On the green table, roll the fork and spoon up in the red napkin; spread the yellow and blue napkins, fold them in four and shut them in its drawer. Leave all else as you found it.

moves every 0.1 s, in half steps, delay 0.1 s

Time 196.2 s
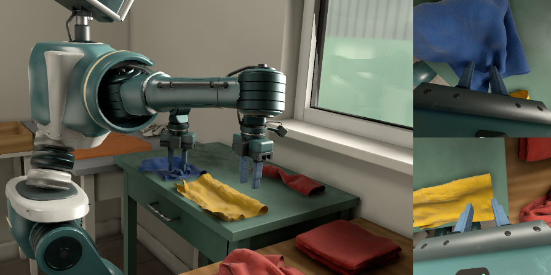C514 R532599520500600500557500418038e526528446 L480617593500600499598500481031e432537646

L500506500
L500504500500498500500
hold
hold
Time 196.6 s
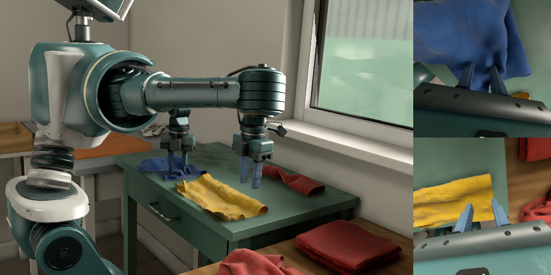C514 R532599520500600500557500418038e526528446 L480618593500600499598500481031e432538646

hold
L500500500500500500495
L500502500500500500490
hold
hold
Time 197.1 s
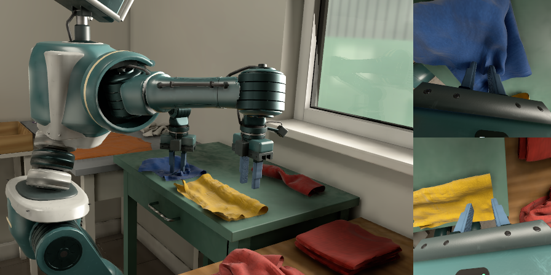C514 R532599520500600500557500418038e526528446 L480618593500600499598500481021e432538646

L500502500
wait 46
L500502500500500500492
hold
hold
hold
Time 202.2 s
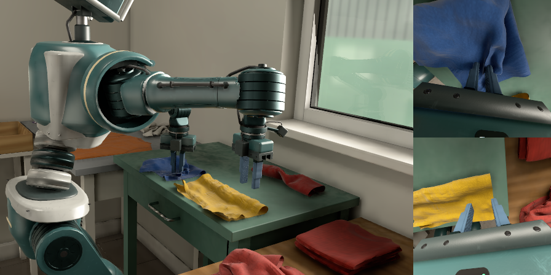C514 R532599520500600500557500418038e526528446 L480618593500600499598500481014e432538646

L498502499500500500496
hold
hold
L500502500500500500497
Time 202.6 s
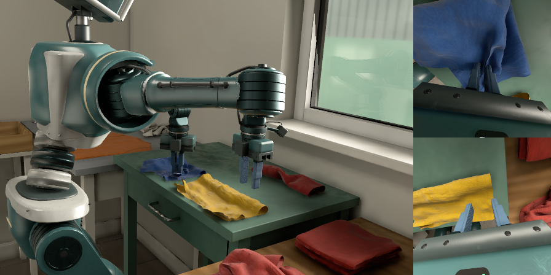C514 R532599520500600500557500418038e526528446 L480618593500600500598500481010e432538646

L500502500500500500497
hold
hold
L500502500500500500495
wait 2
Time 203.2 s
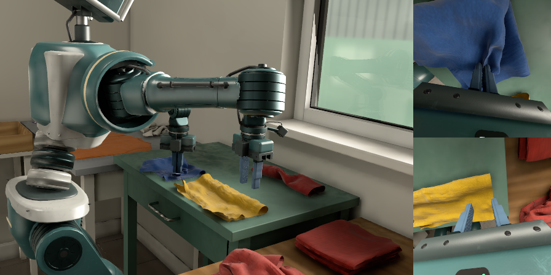C514 R532599520500600500557500418038e526528446 L480618593500600500598500481003e432538646

hold
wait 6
L504492500500494500500
L509484500500488500500
L515478500500484500500e505486498
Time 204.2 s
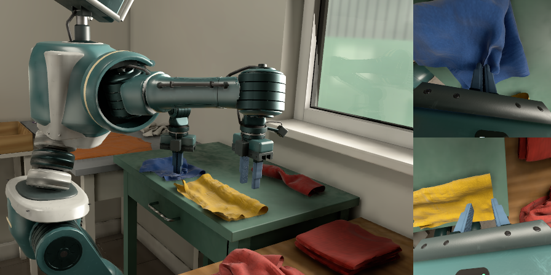C514 R532599520500600500557500418038e526528446 L480617593500600500599500484002e433537646

L515478500500484500500e506484496
L515476500500484500500
L513478500500486500500
L507486499500490500500
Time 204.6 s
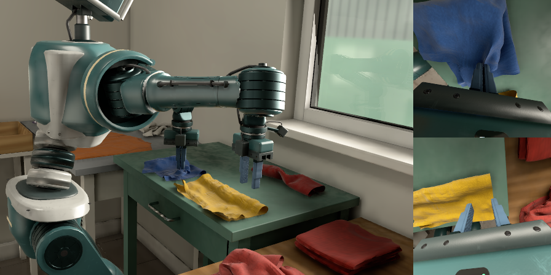C514 R532599520500600500557500418038e526528446 L484613593500600500600500496002e434535645

L503496499
hold
hold
L491508500500510500500
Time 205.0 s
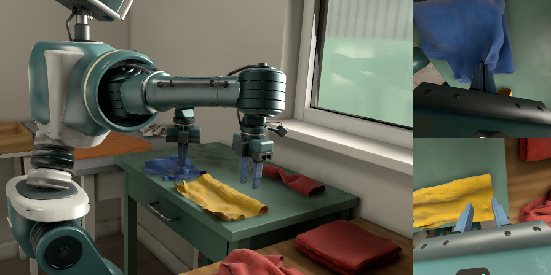C514 R532599520500600500557500418038e526528446 L484612593500600500600500499002e434534645

L479514502500520500500
L477518503500524500500
L484516501500522500500
L491516500500514500500
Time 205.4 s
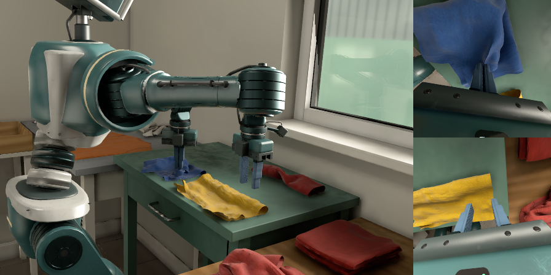C514 R532599520500600500557500418038e526528446 L480615593500600500599500484002e432536646

L494516499
L496516500
L498514499
L500510500
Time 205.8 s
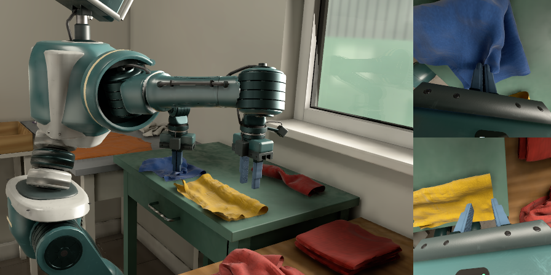C514 R532599520500600500557500418038e526528446 L479618593500600500598500481002e432538646

hold
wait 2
L500500500500500500513
hold
hold
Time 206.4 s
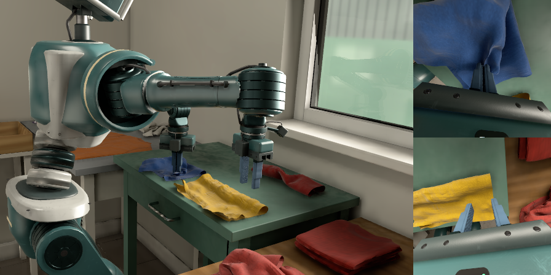C514 R532599520500600500557500418038e526528446 L479618593500600500598500481011e432538646

hold
L500500500500500500516
hold
hold
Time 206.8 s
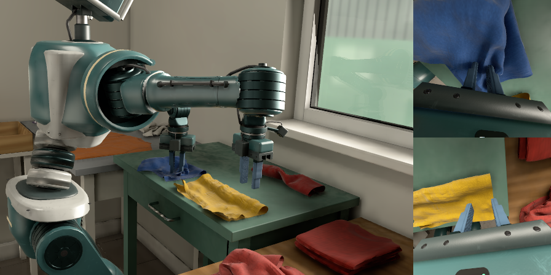C514 R532599520500600500557500418038e526528446 L479618593500600500598500481028e432538646

hold
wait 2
L500492500
L497482501
L497478501
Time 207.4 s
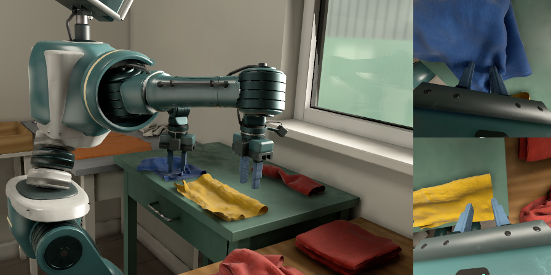C514 R532599520500600500557500418038e526528446 L479617593500600500598500481031e432538646

L496480500e495480502
L493484501e494482504
L490486502
L488490501
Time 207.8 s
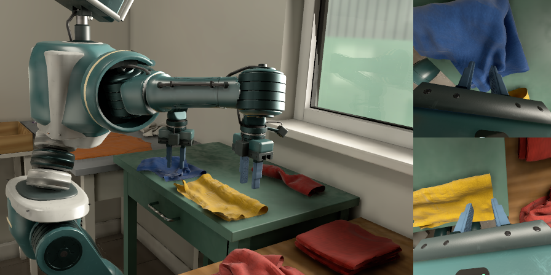C514 R532599520500600500557500418038e526528446 L478613593500600500598500481031e430534647

L486492502
L480494504
L475494506
L471496506
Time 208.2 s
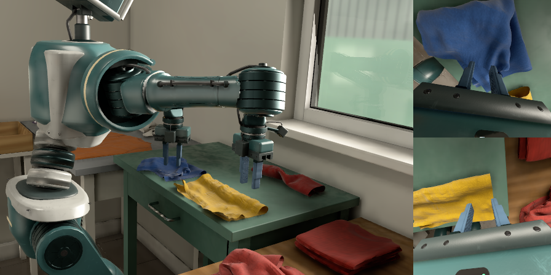C514 R532599520500600500557500418038e526528446 L474611594500600500598500481031e427533649

L471498506
L480500504
L492500503
hold
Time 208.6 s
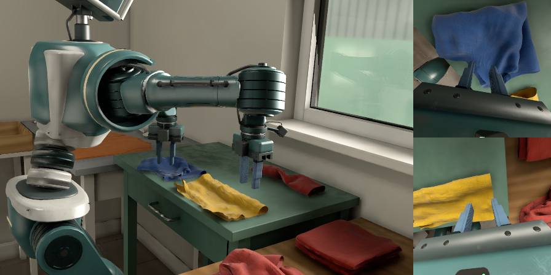C514 R532599520500600500557500418038e526528446 L470611595500600500598500481031e423533650

hold
L494512499
L486522496
L486526496
L490522498
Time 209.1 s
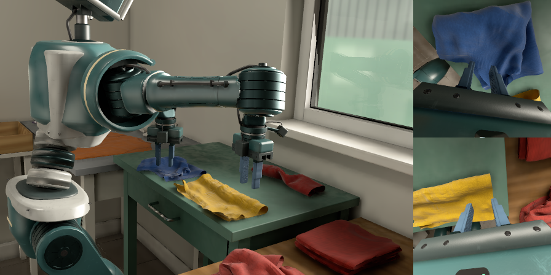C514 R532599520500600500557500418038e526528446 L468614595500600500598500481031e423535651

L494518499
L498516499
L500514500
L500510500
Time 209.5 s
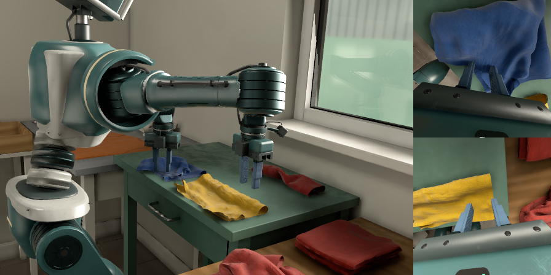C514 R532599520500600500557500418038e526528446 L467618595500600500598500481031e423537651

L500506500
hold
hold
L500504500500500500493
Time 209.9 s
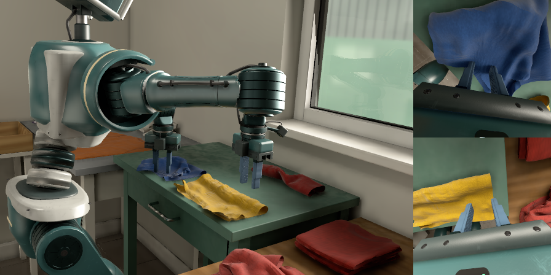C514 R532599520500600500557500418038e526528446 L467618595500600500598500481031e423537651

hold
hold
hold
L500504500500500500495
hold
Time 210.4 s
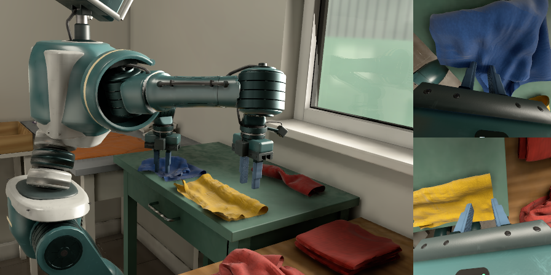C514 R532599520500600500557500418038e526528446 L467618595500600500598500481020e423537651

hold
hold
L500504500500500500494
hold
hold
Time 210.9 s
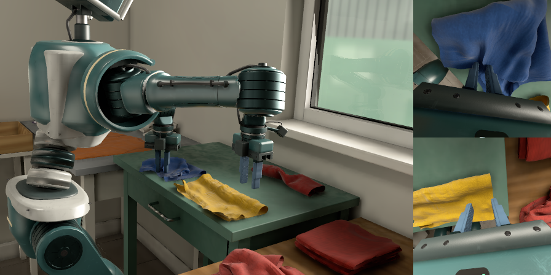C514 R532599520500600500557500418038e526528446 L467618594500600500598500482014e423537650

hold
L499504502499502502495
hold
L500504500500500500500
hold
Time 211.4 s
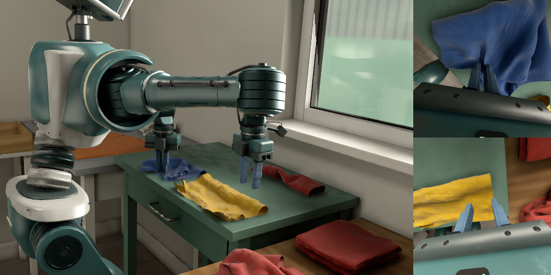C514 R532599520500600500557500418038e526528446 L467618595500600500598500481009e423537650

L500504500500500500497
hold
L499504502500500500504
hold
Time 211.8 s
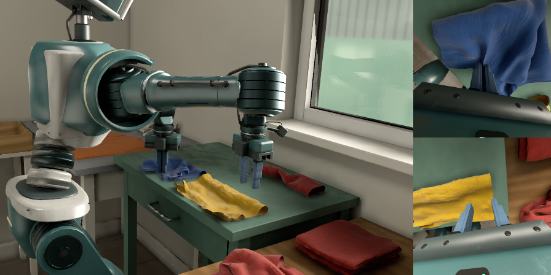C514 R532599520500600500557500418038e526528446 L467618595500600500598500481004e423537650

L500504500500500500495
hold
hold
hold
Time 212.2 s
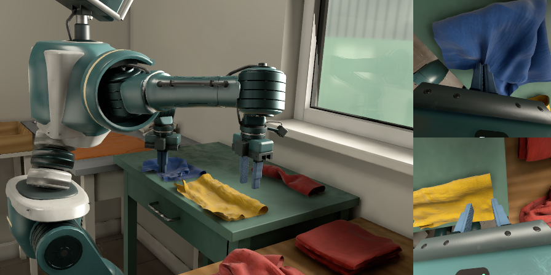C514 R532599520500600500557500418038e526528446 L467618595500600500598500481001e423537650

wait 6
L504494500500494500500
L512486499500490500500
L516480499500490500500
L517476497500490500500
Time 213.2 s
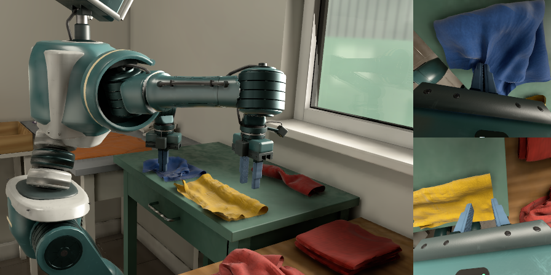C514 R532599520500600500557500418038e526528446 L469616594500600500599500485001e424536650

L517476497498488499500
L514478498498488499500e506486496
L509486500e503486499
hold
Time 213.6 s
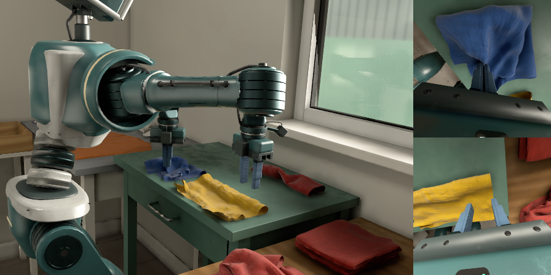C514 R532599520500600500557500418038e526528446 L472612594500600499600500492001e425535650

L500500500
hold
L503500499
L512494497500494500500
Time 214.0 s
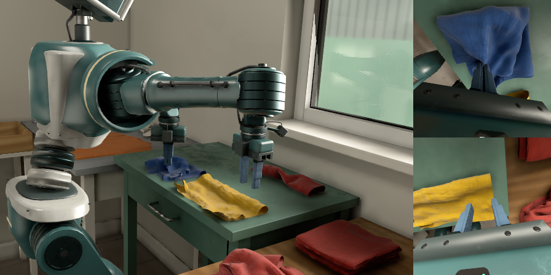C514 R532599520500600500557500418038e526528446 L472612594500600499600500493001e426534650

L526488497500488500500
L533486495500486500500
L533488495500486500500
L535490496500484500500
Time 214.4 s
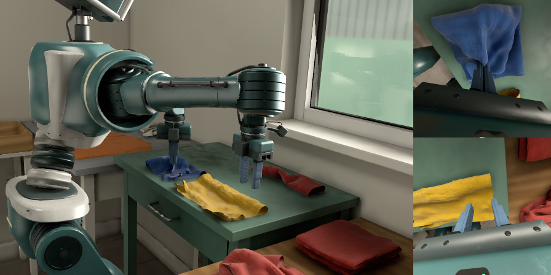C514 R532599520500600500557500418038e526528446 L478609593500600499600500502001e430533648

L537492497500484500500
L534494498500486500500
L534496498501486498500
L535498501501484498500
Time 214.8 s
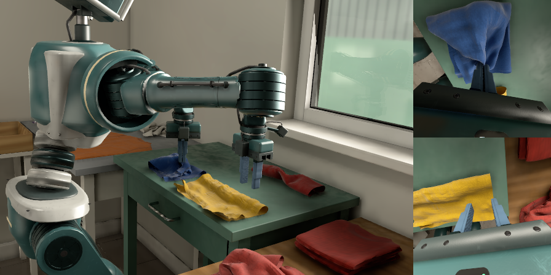C514 R532599520500600500557500418038e526528446 L485608592500600499599500513001e434533645

L537500502500482500500
L537500502500480500500
L537500502500480500500
L537500502501482498500
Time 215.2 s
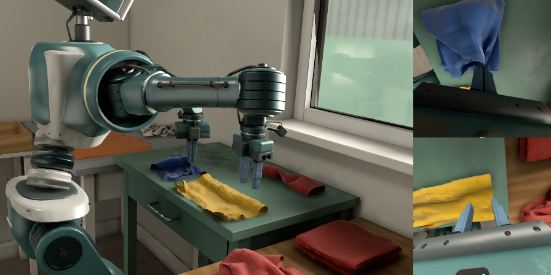C514 R532599520500600500557500418038e526528446 L492608593500600499597500525001e438534643

L536500503501482498500
L523500502
L508500502500496500500
hold
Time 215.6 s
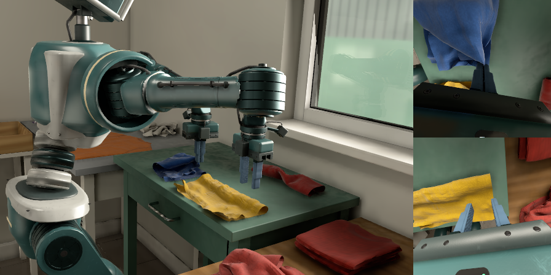C514 R532599520500600500557500418038e526528446 L498608593500600500594500534001e441535640

hold
hold
L510496502503496495500e503490497
L519492507507492490500
L523492508508490488500
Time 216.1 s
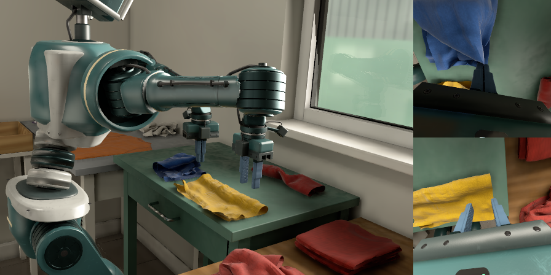C514 R532599520500600500557500418038e526527446 L500607594504600502593496537001e442533640

L522494510508490488500
L523496513508492488500
L525498514508494488500
L524500515509496486500
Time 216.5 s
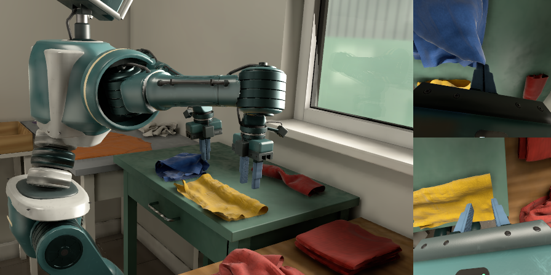C514 R532599520500600500557500418038e526527446 L505606596512599508590486542001e442532639

L522500515508496488500
L515500511503498493500
hold
L500500500501500498500
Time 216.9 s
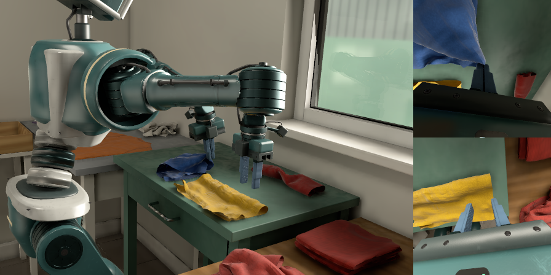C514 R532599520500600500557500418038e526527446 L508606598517598511588480543001e442532639

hold
L500500500
L498500499499500502500
L490502493498502504500
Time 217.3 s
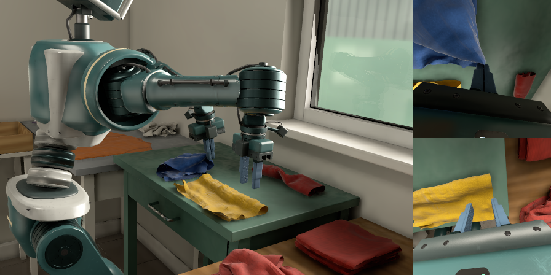C514 R532599520500600500557500418038e526527446 L508606598518598511588479542001e442532639

L480506486497502507500
L474508484496504509500e497500503
L474508486494504508500e497496501
Re499498502 L475510486495502506500e499500502
